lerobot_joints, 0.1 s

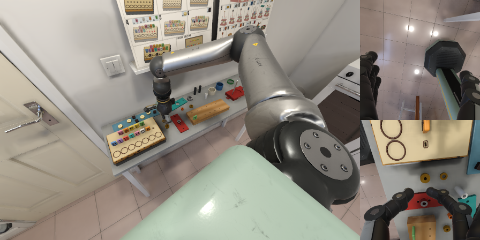R joints 102 46 -114 105 -72 1 155, 529 -260 108, 6 -1 -100, 99 -13 6, 19, tips 0 -19 145, 23 102 129, 0 18 147, -23 100 132. L joints -9 123 16 134 -69 25 -124, 368 364 261, 0 0 -100, 0 -100 0, 126, tips 0 76 145, 23 -74 147, 0 -74 147, -23 -74 147. Torso joints 740. Base. Head -37 51. Camera 115 -47 661, 50 -38 -77, -61 -80 0
{"right_j1.pos": 101.9, "right_j2.pos": 45.8, "right_j3.pos": -113.5, "right_j4.pos": 104.6, "right_j5.pos": -71.8, "right_j6.pos": 1.0, "right_j7.pos": 155.3, "right_grip.pos": 15, "right_thumb_x.pos": 0.0, "right_thumb_y.pos": -18.8, "right_thumb_z.pos": 145.1, "right_index_x.pos": 23.0, "right_index_y.pos": 102.2, "right_index_z.pos": 129.4, "right_middle_x.pos": 0.0, "right_middle_y.pos": 17.8, "right_middle_z.pos": 146.7, "right_ring_x.pos": -23.0, "right_ring_y.pos": 99.9, "right_ring_z.pos": 131.6, "left_j1.pos": -9.3, "left_j2.pos": 122.5, "left_j3.pos": 15.6, "left_j4.pos": 134.0, "left_j5.pos": -69.1, "left_j6.pos": 25.4, "left_j7.pos": -124.0, "left_grip.pos": 100, "left_thumb_x.pos": 0.0, "left_thumb_y.pos": 75.7, "left_thumb_z.pos": 144.9, "left_index_x.pos": 23.0, "left_index_y.pos": -74.1, "left_index_z.pos": 146.5, "left_middle_x.pos": 0.0, "left_middle_y.pos": -74.1, "left_middle_z.pos": 146.5, "left_ring_x.pos": -23.0, "left_ring_y.pos": -74.1, "left_ring_z.pos": 146.5, "t1.pos": 740.0, "forward.pos": 0.0, "left.pos": 0.0, "turn_left.pos": 0.0, "pan.pos": -37.3, "tilt.pos": 50.6}

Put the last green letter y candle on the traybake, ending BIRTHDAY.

{"right_j1.pos": 103.8, "right_j2.pos": 55.4, "right_j3.pos": -115.3, "right_j4.pos": 107.3, "right_j5.pos": -72.5, "right_j6.pos": 0.3, "right_j7.pos": 148.8, "right_grip.pos": 15, "right_thumb_x.pos": 0.0, "right_thumb_y.pos": -18.5, "right_thumb_z.pos": 145.2, "right_index_x.pos": 23.0, "right_index_y.pos": 102.5, "right_index_z.pos": 130.1, "right_middle_x.pos": 0.0, "right_middle_y.pos": 17.7, "right_middle_z.pos": 146.7, "right_ring_x.pos": -23.0, "right_ring_y.pos": 102.8, "right_ring_z.pos": 128.8, "left_j1.pos": -9.2, "left_j2.pos": 122.6, "left_j3.pos": 15.7, "left_j4.pos": 134.0, "left_j5.pos": -69.2, "left_j6.pos": 25.6, "left_j7.pos": -124.0, "left_grip.pos": 100, "left_thumb_x.pos": 0.0, "left_thumb_y.pos": 75.7, "left_thumb_z.pos": 144.9, "left_index_x.pos": 23.0, "left_index_y.pos": -74.1, "left_index_z.pos": 146.5, "left_middle_x.pos": 0.0, "left_middle_y.pos": -74.1, "left_middle_z.pos": 146.5, "left_ring_x.pos": -23.0, "left_ring_y.pos": -74.1, "left_ring_z.pos": 146.5, "t1.pos": 738.9, "forward.pos": -0.1, "left.pos": 0.0, "turn_left.pos": 0.0, "pan.pos": -37.3, "tilt.pos": 50.6}
